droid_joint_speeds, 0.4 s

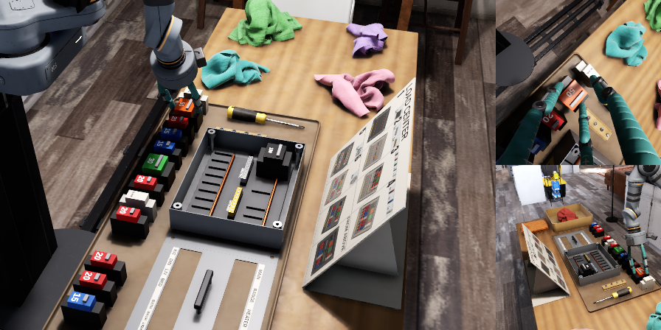R joints -37 61 38 138 51 34 -92, 417 127 919, 0 47 -88, 0 88 47, 65. Torso joints 827. Base. Camera 838 -1136 1837, -15 75 -65, 97 22 3

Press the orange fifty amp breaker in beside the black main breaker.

[-0.01, 0.01, 0.01, 0.00, 0.01, -0.01, -0.02, 0.81, 0.000, 0.000, 0.000, 0.000]
